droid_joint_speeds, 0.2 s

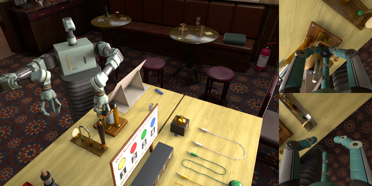R joints 95 61 -80 126 -138 117 -25, 465 -300 210, 33 -6 -94, -62 -77 -16, 53, tips 0 -34 146, 30 17 147, -30 17 146. L joints 104 1 -111 58 -96 97 -67, 593 -10 168, 0 0 -100, 0 -100 0, 22, tips 0 18 145, 15 -11 145, -18 -8 146. Torso joints 317. Base. Camera 1636 -291 1085, -71 38 -59, 49 87 -3

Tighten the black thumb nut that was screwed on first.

[0.00, 0.00, 0.00, 0.00, 0.00, 0.00, 0.00, 0.62, 0.000, 0.000, 0.000, 0.000, 0.000, 0.000, 0.000, 0.000, 0.000, 0.01, 0.01, 0.00, 0.01, 0.00, 0.01, 0.00, 0.95, 0.000, 0.046, 0.026, 0.043, -0.052, 0.046, -0.070, -0.018, 0.050, 0.000, 0.000, 0.000, 0.00]
